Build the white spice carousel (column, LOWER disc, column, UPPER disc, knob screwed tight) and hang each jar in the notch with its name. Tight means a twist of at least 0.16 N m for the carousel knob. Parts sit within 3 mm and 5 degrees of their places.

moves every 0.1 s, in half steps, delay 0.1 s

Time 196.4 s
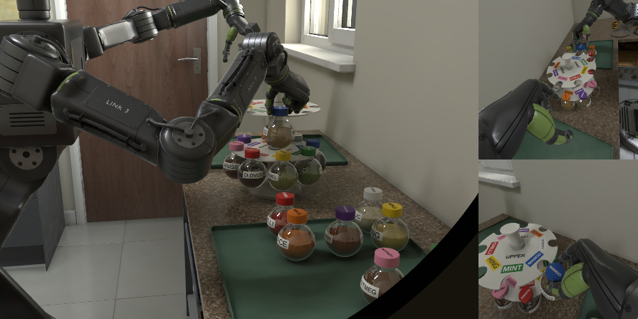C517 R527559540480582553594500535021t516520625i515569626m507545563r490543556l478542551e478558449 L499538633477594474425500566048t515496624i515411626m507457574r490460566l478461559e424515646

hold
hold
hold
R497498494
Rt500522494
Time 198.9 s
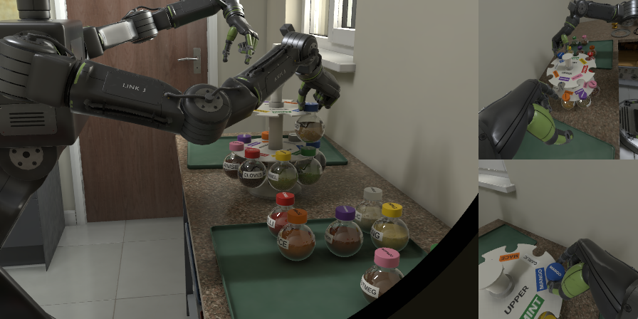C517 R548561560480582554594500535021t515521624i515569626m507545563r490543556l478542551e484548475 L499538633477594474425500566048t515496624i515411626m507457574r490460566l478461559e424515646

hold
Rt500511498i501489498
Rt499500500i500499500
Rt500498500i500502500
Rt500496500i500504500
Rt501491499i501512499m500499503r500499502l500499501
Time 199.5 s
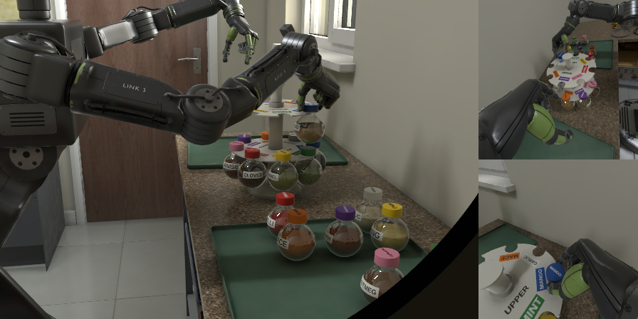C517 R547561560480582554594500535025t515518624i514572626m507545563r490543556l478542551e484548475 L499539633477594474425500566048t515496624i515411626m507457574r490460566l478461559e424515646

Rt501480499i501522499m500499506r500500504l501497503
R497498496t500480500i500522499m500500506r500499504l500499504
Rt500487500i500514500m500500506r500497504l501498504
Rm500500505r500498504l501499505
Rm500500504r500499505
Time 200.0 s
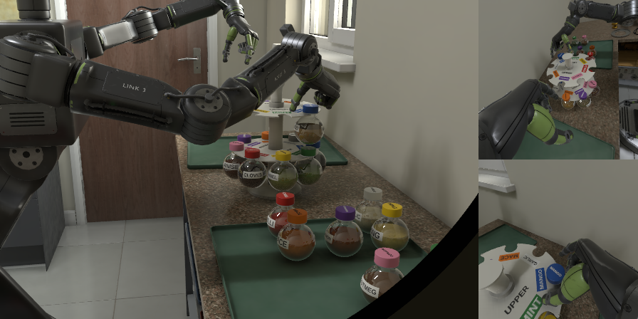C517 R547561560480582554594500535060t515496624i515598625m507544572r490540562l479539556e484548475 L499539633477594474425500566048t515496624i515411626m507457574r490460566l478461559e424515646

R502492489
R512482477l500500502
R522480455500504500500r500500501
R528488430500510500500e505490462
R531500411500518500500
